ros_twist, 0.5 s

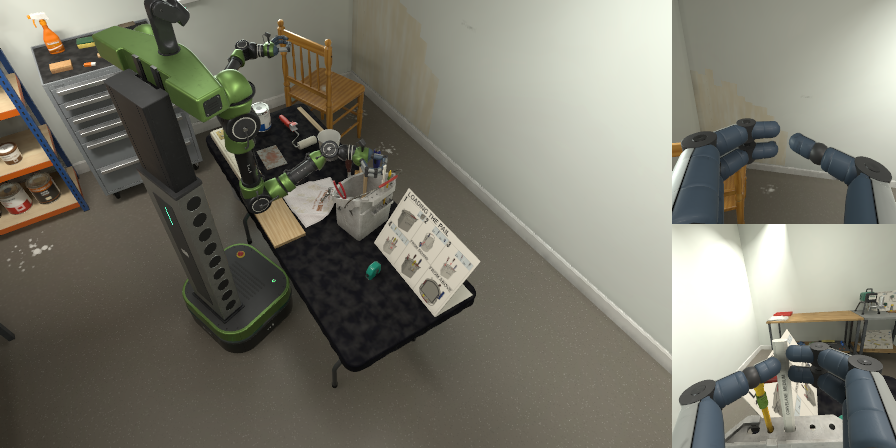R 448 -568 380, -8 -100 -1, -100 8 0, 5, tips 0 -12 129, 12 10 131, -12 10 130. L 844 327 427, 97 -23 3, -23 -97 -2, 9, tips 0 14 129, 12 -12 130, -12 -12 131. Base. Camera -612 -1259 1565, 48 42 -77, 66 -75 -1

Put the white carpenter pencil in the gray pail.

right_twist: {linear: {x: 0.001, y: -0.003, z: -0.087}, angular: {x: 0.00, y: 0.00, z: 0.01}}
right_gripper: {position: 0.000}
right_thumb: {thumb_x: 0.000, thumb_y: 0.000, thumb_z: 0.000}
right_index: {index_x: 0.000, index_y: 0.000, index_z: 0.000}
right_middle: {middle_x: 0.000, middle_y: 0.000, middle_z: 0.000}
left_twist: {linear: {x: 0.000, y: 0.000, z: 0.000}, angular: {x: 0.00, y: 0.00, z: 0.00}}
left_gripper: {position: 0.009}
left_thumb: {thumb_x: 0.000, thumb_y: 0.000, thumb_z: 0.000}
left_index: {index_x: 0.000, index_y: 0.000, index_z: 0.000}
left_middle: {middle_x: 0.000, middle_y: 0.000, middle_z: 0.000}
cmd_vel: {linear: {x: 0.000, y: 0.000}, angular: {z: 0.000}}
